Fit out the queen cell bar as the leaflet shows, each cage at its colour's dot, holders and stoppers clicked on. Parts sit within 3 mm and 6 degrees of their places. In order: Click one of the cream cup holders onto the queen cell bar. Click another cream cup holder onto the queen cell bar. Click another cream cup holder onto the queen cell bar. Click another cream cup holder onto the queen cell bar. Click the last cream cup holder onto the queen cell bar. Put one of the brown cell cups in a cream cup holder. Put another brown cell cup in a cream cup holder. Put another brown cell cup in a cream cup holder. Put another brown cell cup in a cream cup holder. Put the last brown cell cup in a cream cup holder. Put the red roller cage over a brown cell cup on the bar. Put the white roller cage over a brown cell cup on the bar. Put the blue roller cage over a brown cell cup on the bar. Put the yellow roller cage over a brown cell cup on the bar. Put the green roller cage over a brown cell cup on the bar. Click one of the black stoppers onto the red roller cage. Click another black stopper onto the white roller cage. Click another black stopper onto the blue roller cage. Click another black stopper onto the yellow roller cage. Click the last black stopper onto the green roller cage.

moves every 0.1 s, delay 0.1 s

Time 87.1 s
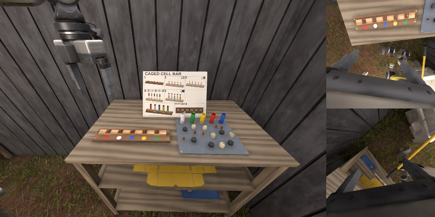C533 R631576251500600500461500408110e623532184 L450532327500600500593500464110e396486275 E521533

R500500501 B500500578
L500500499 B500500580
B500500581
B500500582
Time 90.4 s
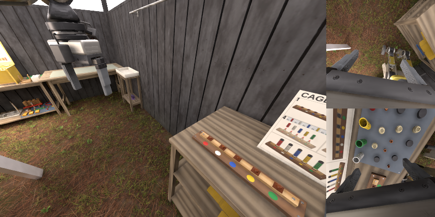C533 R630576254500600500463500407110e623531183 L448532326500600500594500467110e397486275 E519533

E372510
E357511
E355511
E366511
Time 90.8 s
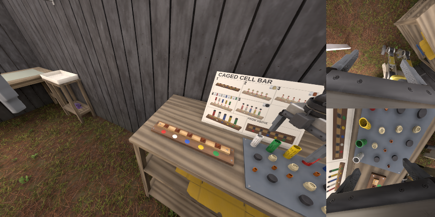C536 R600575315500600500514500401110e629531250 L406531287500600500598500518110e386485218 E490536

E388509
E421506
hold
hold
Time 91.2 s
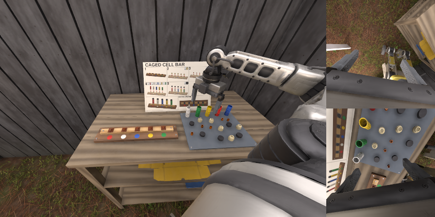C538 R548574351500600500558500419110e604530307 L389530237500600500579500561110e404485167 E462538

hold
hold
hold
hold
hold
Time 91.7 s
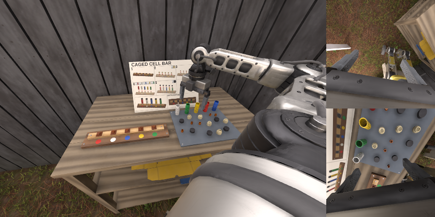C538 R535574356500600500566500425110e595530317 L389530225500600500572500569110e411484157 E456538

R502509504
R504519508
R506528512
R507533514500500500460
R507535514500500500460
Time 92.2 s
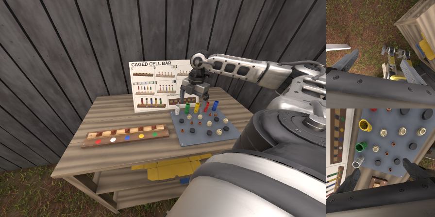C538 R536580358500600500566500425110e595530317 L389530225500600500572500569110e411484157 E456538

R506532513500500500460
R504524510500500500460
R503516507501500500465
R502508503
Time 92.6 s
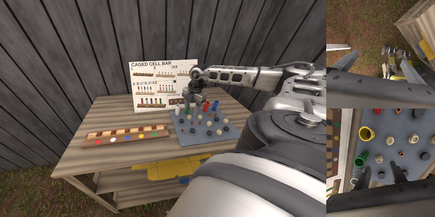C538 R539595364500600499566499425035e594530319 L389530225500600500572500569110e411484157 E456538

hold
hold
hold
R499507500
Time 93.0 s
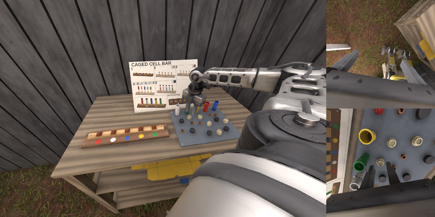C538 R539597365500600500566500425030e594530319 L389530225500600500572500569110e411484157 E456538

R499514500
R499514501
R500511501
R500507500
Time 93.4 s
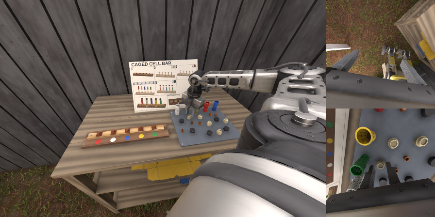C538 R539601365500600500566500425030e593530320 L389530225500600500572500569110e411484157 E456538

R500504500
hold
hold
R500499500500500500470
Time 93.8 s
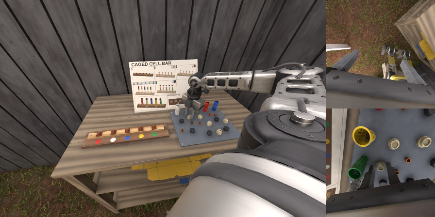C538 R539603365500600500566500425030e592531320 L389530225500600500572500569110e411484157 E456538

hold
hold
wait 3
R495490498
R488480496
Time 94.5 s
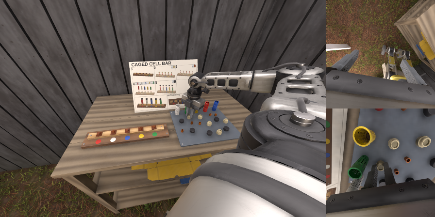C538 R539603365500600500566500425018e592531320 L389530225500600500572500569110e411484157 E456538

R476478493
R463482489
R454485487
R450488486
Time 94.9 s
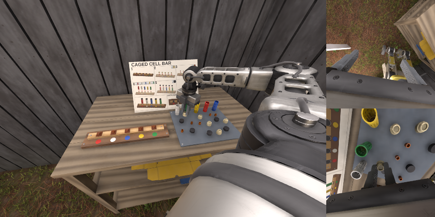C538 R529595362500600500566500425018e589531323 L389530225500600500572500569110e411484157 E456538

R449491485
R449493485e465500523
R448494485e462498521
R448494485e459499519
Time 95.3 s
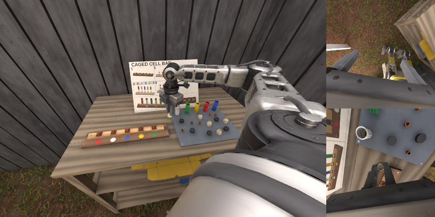C538 R507590356500600500566500425017e575532333 L389530225500600500572500569110e411484157 E456538

R449496484e455499517
R448497485e453499514
R448497485e453502510
R448498485e452501507
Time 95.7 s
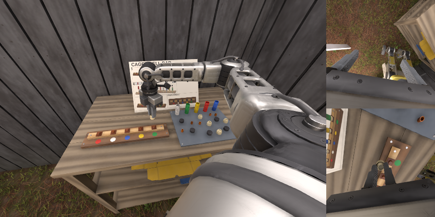C538 R488588350501600500566500425017e556531341 L389530225500600500572500569110e411484157 E456538

R448499485
R448500485
R448500485
R449501485
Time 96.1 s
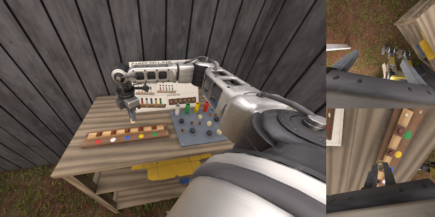C538 R462588343501600500566500425017e534532342 L389530225500600500572500569110e411484157 E456538

R449502485
R449503485
R453503486
R460504488
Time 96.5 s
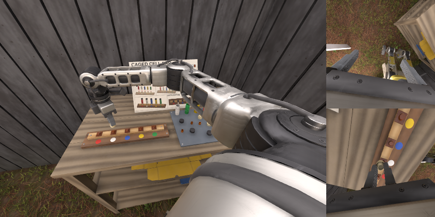C538 R442588338501600500566499425017e511533337 L389530225500600500572500569110e411484157 E456538

R471505492
R481505495
R490503498
hold
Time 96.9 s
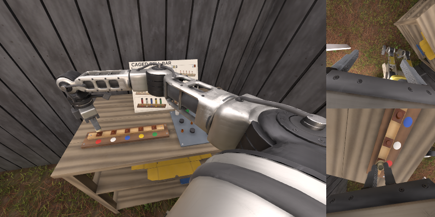C538 R426591333501600500566500425017e498534330 L389530225500600500572500569110e411484157 E456538

hold
hold
hold
R500504499
R500508498
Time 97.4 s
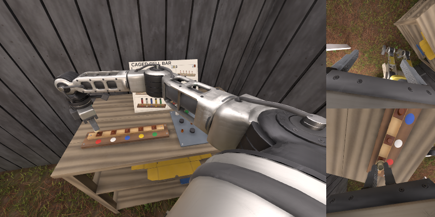C538 R425591333500600500566500425017e497534330 L389530225500600500572500569110e411484157 E456538

R500510498
R500509500
R500508500
R500508500
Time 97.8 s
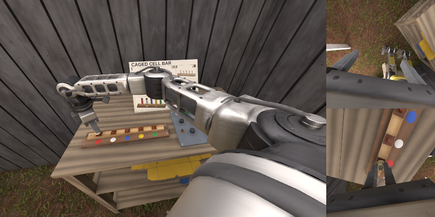C538 R425594332500600500566500425017e497536330 L389530225500600500572500569110e411484157 E456538

R500509500
R500512500
R500515500
R500516500
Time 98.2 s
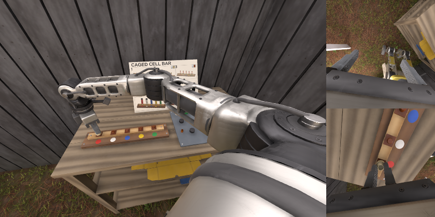C538 R425596333500600501566500425017e497537330 L389530225500600500572500569110e410485157 E456538

R500516500
hold
hold
R500507500
R500501500499500500513
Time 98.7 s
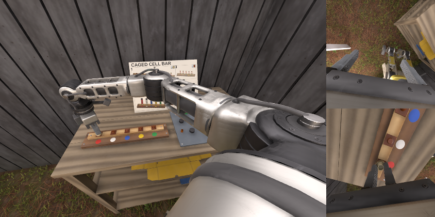C538 R425597333500600501566501425017e496537330 L389530225500600500572500569110e410485157 E456538

R500500500
hold
hold
R502498500
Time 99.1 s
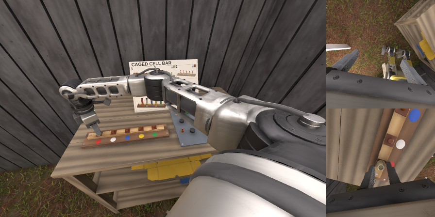C538 R425597332500600500566500425030e497537330 L389530225500600500572500569110e411484157 E456538

R508492502
R517485505
R530484508
R541487511
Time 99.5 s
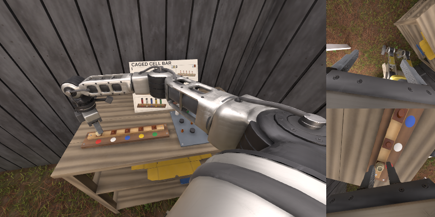C538 R429594333500600500566500425030e501535332 L389530225500600500572500569110e411484157 E456538

R548491513
R551494513
R553496513
R553498514
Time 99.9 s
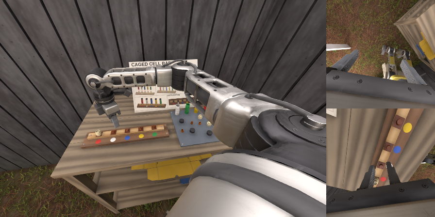C538 R449589338499600500566501425030e521533340 L389530225500600500572500569110e411484157 E456538

R553500514
R553500514
R553501514
R553502514
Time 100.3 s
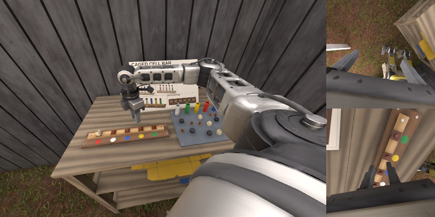C538 R472589344499600500566501425030e544533342 L389530225500600500572500569110e411484157 E456538

R552502514
R552502514
R553503513
R553504513
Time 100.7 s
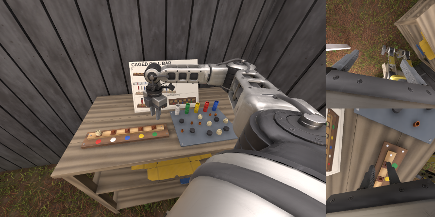C538 R492589349499600500566500425030e566533338 L389530225500600500572500569110e411484157 E456538

R553504514500499499500
R552504514
R552505514
R553505514
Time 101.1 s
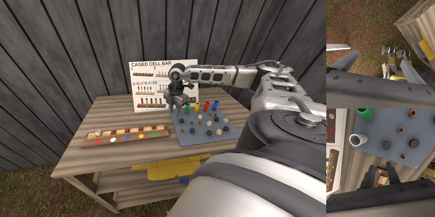C538 R518591356500600500567500426030e584531328 L389530225500600500572500569110e411484157 E456538

R553506514
R552507513
R547507512e519499479
R541507511e514502484
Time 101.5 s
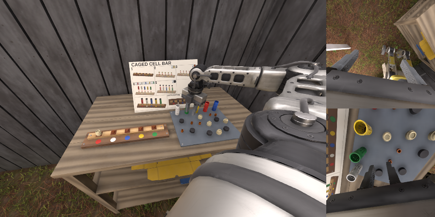C538 R540594362500600500567500426030e596529316 L389530225500600500572500569110e411484157 E456538

R529506509
R519505505
R510503502
hold
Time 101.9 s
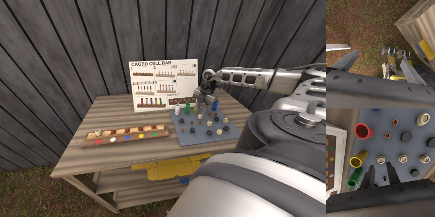C538 R554596365500600500567500426030e600529311 L389529225500600500572500569110e411484157 E456538

hold
hold
R499508500
R499515501
R500515501
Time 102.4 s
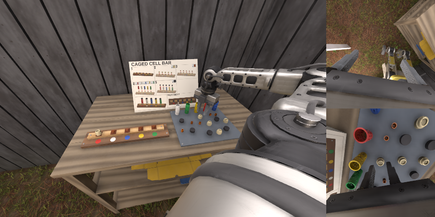C538 R555597365500600500567500426030e600529311 L389529225500600500572500569110e411484157 E456538

R500511500
R500507500
hold
R500501500
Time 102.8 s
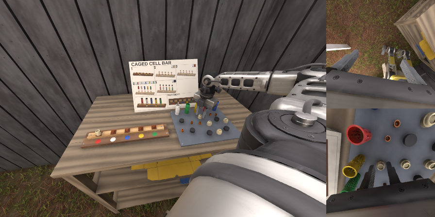C538 R555602365500600500567500426030e599529312 L389529225500600500572500569110e411484157 E456538

R500500500500500500470
hold
R500500500
hold
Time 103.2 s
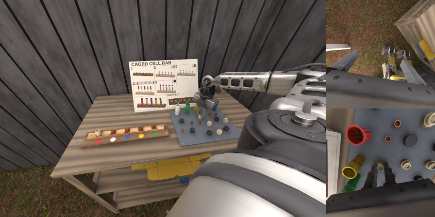C538 R555603365500600500567500426018e599529312 L389529225500600500572500569110e411484157 E456538

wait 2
R494492498
R486484496
R473483493
R461486489
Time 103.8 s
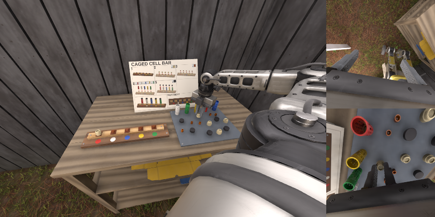C538 R551598364500600500567500426018e599529312 L389529225500600500572500569110e411484157 E456538

R453489487
R450491486
R449492486
R449493486
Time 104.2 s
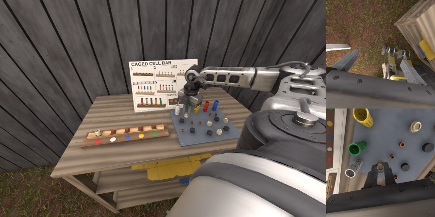C538 R530594359500600500567500426018e592530320 L389529225500600500572500569110e411484157 E456538

R449493486e469502526
R449494486e465499526
R449495486
R449496486
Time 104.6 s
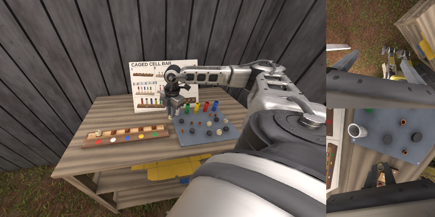C538 R508591353500600500567500426018e579532331 L389530225500600500572500569110e411484157 E456538

R449496486
R450497486
R449497486
R449498486
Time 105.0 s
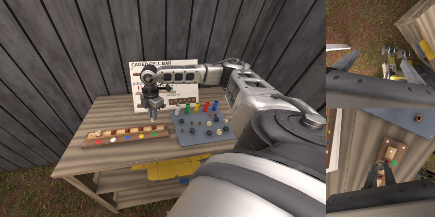C538 R486590347501600500567499426018e560533340 L389530225500600500572500569110e411484157 E456538

R449498486e451499506
R449498486e451497503 Le500500500
R449500486
R450501486
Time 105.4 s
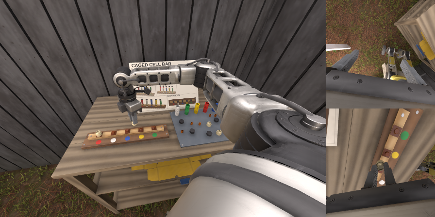C538 R464589341501600500567500426018e538532343 L389530225500600500572500569110e410484157 E456538

R454501487
R461503488
R471504492
R480504495
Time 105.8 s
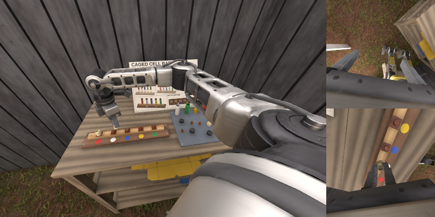C538 R445590335501600500567499426018e518533340 L389530225500600500572500569110e411484157 E456538

R490502498
hold
hold
R501500500
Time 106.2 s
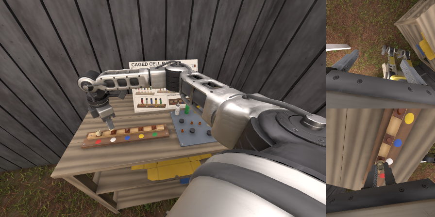C538 R441591335500600500567500426018e513534338 L389530225500600500572500569110e411484157 E456538

R501501500
R501506500
R501511500
R500512500
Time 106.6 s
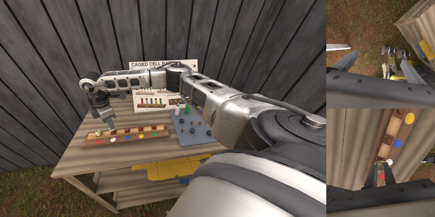C538 R442592335500600500567500426018e513534338 L389530225500600500572500569110e411484157 E456538

R500510501
R500508500
R500508500
R500510499
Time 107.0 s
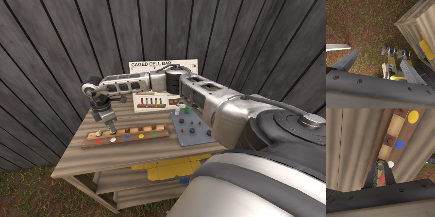C538 R441596335500600500567500426018e513536338 L389530225500600500572500569110e411484157 E456538

R500513499
R500516499
R500517500
R501517500
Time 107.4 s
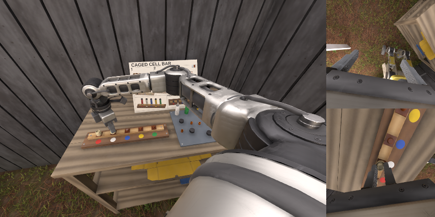C538 R441597335499600500567501426018e513537338 L389530225500600500572500569110e410485158 E456538

hold
hold
R501507500
R501501500500500499512
R501500500
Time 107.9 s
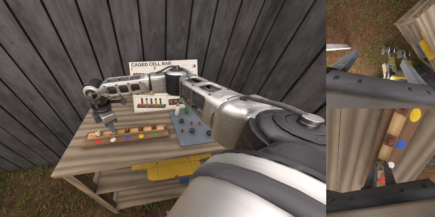C538 R441598335500600500567500426020e513537338 L389530225500600500572500569110e410484157 E456538

hold
hold
R500497500
R504488501
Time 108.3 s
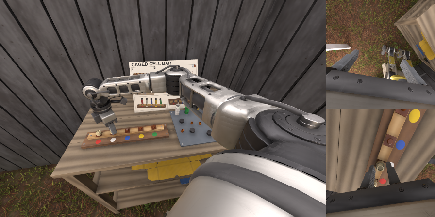C538 R442598335500600500567500426030e513537338 L389530225500600500572500569110e411484157 E456538

R511480502
R526480504
R540484506
R550489507
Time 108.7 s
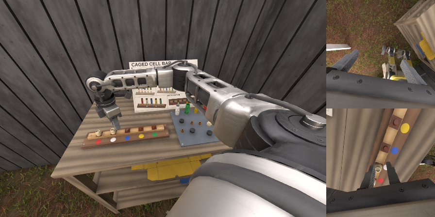C538 R450590336500600501567500426030e519534340 L389530225500600500572500569110e411484157 E456538

R554493508
R556497508
R556499508
R556501508
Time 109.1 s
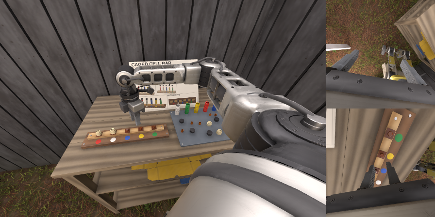C538 R473588339500600501567501426030e542533343 L389530225500600500572500569110e411484157 E456538

R556501508
R556502508
R556503508
R555504508
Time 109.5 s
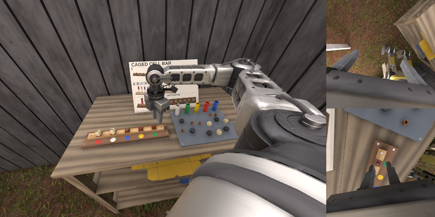C538 R497588342500600500567500426030e566532337 L389530225500600500572500569110e411484157 E456538

R555504508
R556505508
R556505509
R555506509
